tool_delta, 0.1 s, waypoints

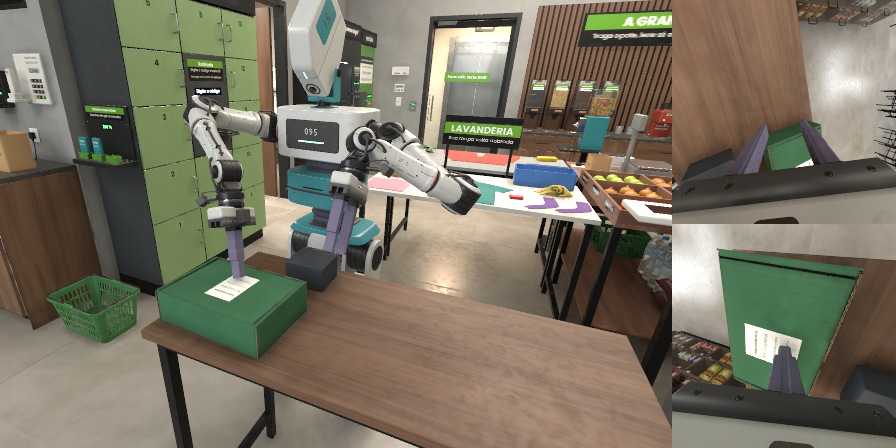R -238 455 811, 13 91 -39, 42 31 86, 0. L 7 357 760, -21 88 -42, -40 -47 -79, 60. Base. Camera 558, 1 36 93, 100 -2 0

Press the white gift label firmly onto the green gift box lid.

R497497490501499500500 L499500500 B499500500
